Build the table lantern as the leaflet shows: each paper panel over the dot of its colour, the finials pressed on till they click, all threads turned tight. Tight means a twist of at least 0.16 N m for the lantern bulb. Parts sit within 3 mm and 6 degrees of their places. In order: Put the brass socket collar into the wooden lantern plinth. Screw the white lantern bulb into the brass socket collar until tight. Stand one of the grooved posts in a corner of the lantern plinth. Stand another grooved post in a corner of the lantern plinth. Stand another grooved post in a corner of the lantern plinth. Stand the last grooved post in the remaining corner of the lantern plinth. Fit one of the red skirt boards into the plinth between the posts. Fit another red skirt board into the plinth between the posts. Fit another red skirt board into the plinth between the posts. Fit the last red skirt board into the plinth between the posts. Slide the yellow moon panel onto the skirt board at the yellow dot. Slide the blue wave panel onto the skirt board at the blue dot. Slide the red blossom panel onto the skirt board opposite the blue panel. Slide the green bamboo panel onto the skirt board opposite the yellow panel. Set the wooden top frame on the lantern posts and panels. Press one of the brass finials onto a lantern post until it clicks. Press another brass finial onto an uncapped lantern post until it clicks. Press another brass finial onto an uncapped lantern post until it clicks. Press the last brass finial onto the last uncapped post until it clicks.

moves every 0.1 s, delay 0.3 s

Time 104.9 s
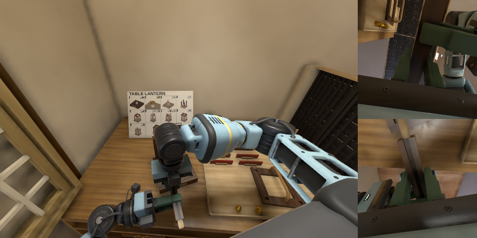C535 R493612306500600500597500522031e568567321 L501610294597499523500400499021e416628214

hold
R500495500
R500486500e499489503
R500474498e498480504
R501463495e498467505
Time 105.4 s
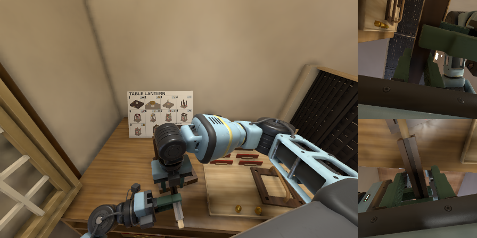C535 R493612306500600500598500522046e568567321 L501610294597499523500400499021e416628214

R503455489e498460504 L500500500511500503500
R505453482e498455502 L500501500531500508500
R505453478500500500500e497458500 L500500500546500511500
R505456478e497459497 L500500500551500512500
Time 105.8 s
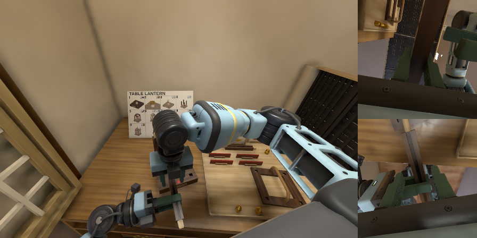C535 R494599304500600500597500522046e567558322 L501610294597499523500400498021e416628214

R504463481e498462496 L500500500551500512500
R503472485e498472496 L500500500551500512500
R502484491 L500500500551500512500
R501493497 L500499500552500512500
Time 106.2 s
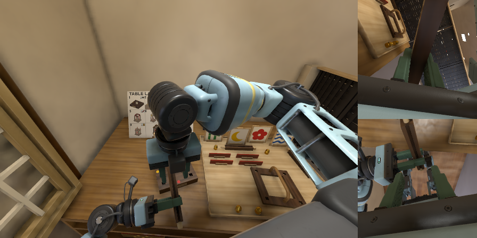C535 R496579295500600501598500522046e566540322 L501610295597500523515424436021e417628214

R500499500 L500500500540500509500
L500500500519500504500
L500500500505500501500
hold
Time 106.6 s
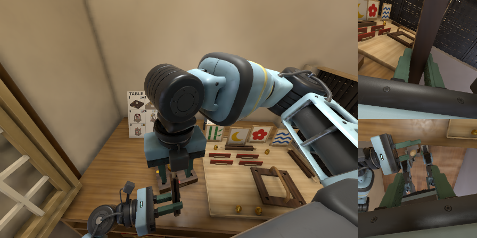C535 R497573292500600500597500522046e566532321 L501610294597500523522491403021e418629213

R500500500
R500504501
R499511502
R499519503
R499526504501499500500
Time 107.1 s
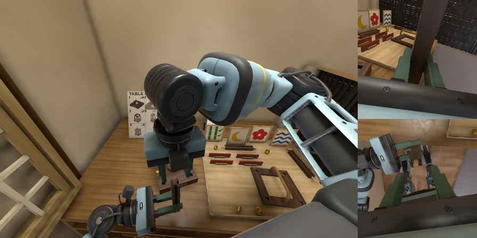C535 R497573292500600500598500522046e566532321 L501610294597500523523501403021e418629213

R499529504
R499530502
R500526501
R500521500
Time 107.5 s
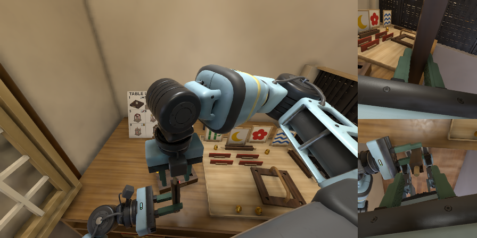C535 R496581293500600501597500523046e566537322 L501610294597500523523500403021e418629213

R500514500
hold
R500501500
R500500500500500500460
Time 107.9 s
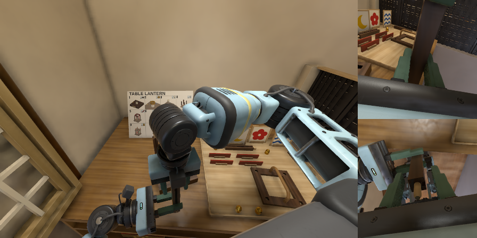C535 R496592293500600501597500523046e566543323 L501610294597500523523500403021e418629213

R500500500500500500460
R500500500500500500460
hold
hold
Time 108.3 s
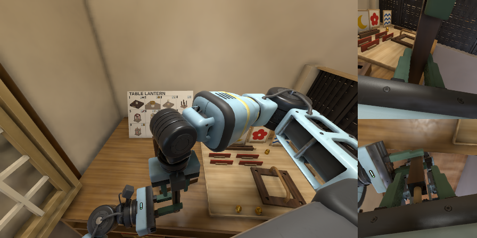C535 R496594294500600501597500523041e566544323 L501610294597500523523500403021e418629213

hold
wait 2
L500500500500500500530
hold
hold
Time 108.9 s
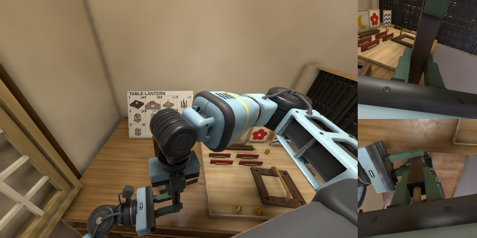C535 R496594294500600501597500523021e566544323 L501610294597499523523500403021e418629213

hold
hold
hold
R505500501
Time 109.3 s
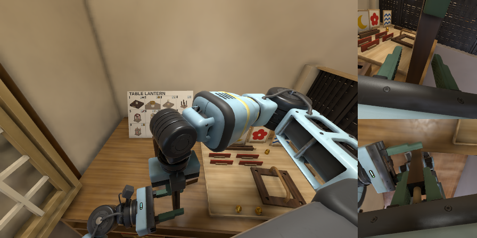C535 R496594294500600501597500523021e566544323 L501610294597499523523500403051e418629213

R513500503
R523500506
R531500510
R531501516500504500500
R525502522500512500500
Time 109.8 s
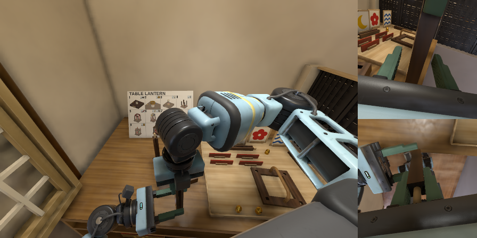C535 R500594294500600501597500523021e570545322 L501610294597499523523500403051e418629213

R519503527500517500500
R515503531500518500500
R512503532500519500500e517499493
R510503532500519500500
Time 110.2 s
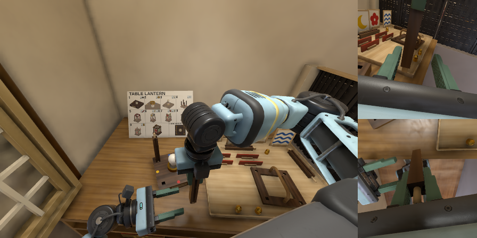C535 R511594302499600501599501512021e585546319 L501610294597500523523500403051e418629213

R508503531500518500500
R506504531500519500500 L500500500
R504504531500519500500
R502504531500518500500
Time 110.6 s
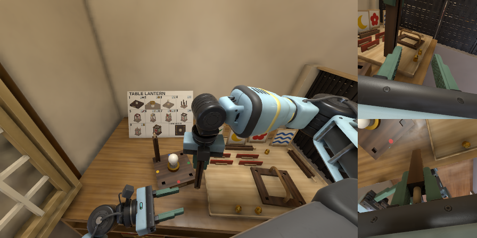C535 R516596316499600500599501484021e593546316 L501610294597500523523501403051e418629213

R500503531501518500500
R498503530501519500500
R495503530500519501500
R493504530500519501500e488499505
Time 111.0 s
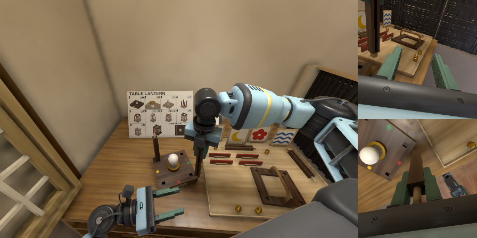C535 R518597330499600500590500457021e594548316 L501610294597500523523500403051e418629213

R491504530501518500500
R490503529501518500500
R487503529500518500500
R485504529500519500500
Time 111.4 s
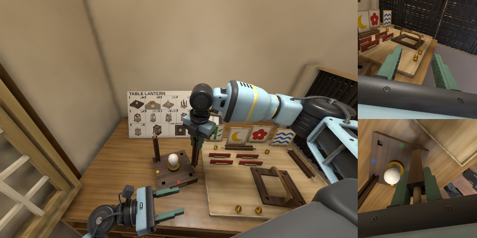C535 R516599343499600500574501433021e589548317 L501610294597500523523500403051e418629213

R483504529500519500500
R482504528501518501500
R482504526501517501500
R485504521500514500500
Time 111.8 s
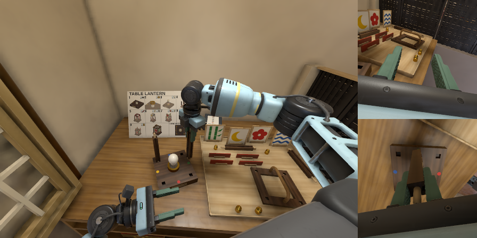C535 R510601355499600500553500415021e580549320 L501610294597500523523500403051e418629213

R489502514500509500500e481497502
R495501506501504500500
hold
hold
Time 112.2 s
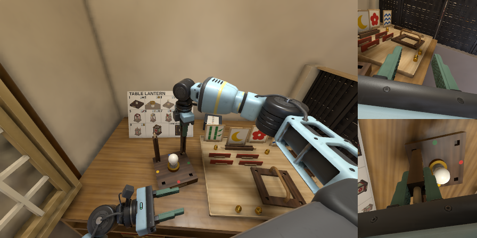C535 R503602366498600499532500405021e568550323 L501610294597500523523500403051e418629213

hold
R500501501
R500503501
R500505500
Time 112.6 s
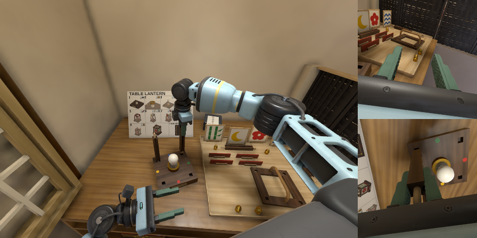C535 R502602367498600500530501405021e566549323 L501610294597500523523500403051e418629213

R500505500
R500505500
R499506500
R499506500
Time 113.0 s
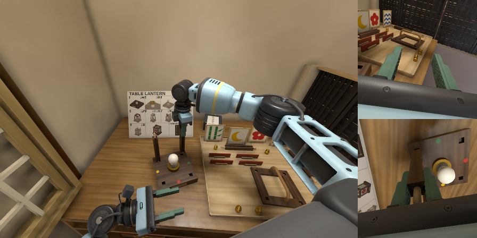C535 R502604367498600500530501405021e566550323 L501610294597499523523500403051e418629213

R500505500
R500505500
R500506499
R500506499
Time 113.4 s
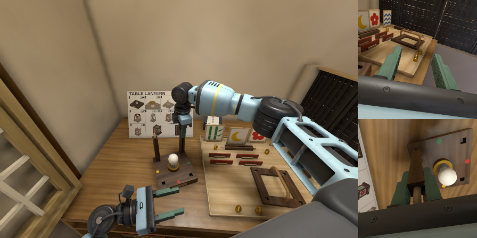C535 R502606367498600500530501405021e566551323 L501610294597499523523500403051e418629213

R500505500
R500505500
R500505500
R500505500
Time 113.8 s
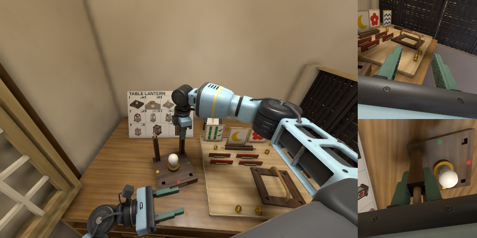C535 R502609367498600500530501405021e566553323 L501610294597499523523500403051e418629213

R500505500
R500507500
R500509500
R500500501
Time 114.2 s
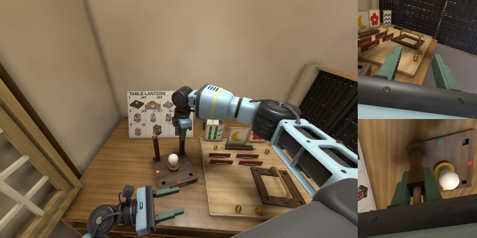C535 R502610367498600500530501405021e566554323 L501610294597499523523501403051e418629213

hold
hold
hold
hold
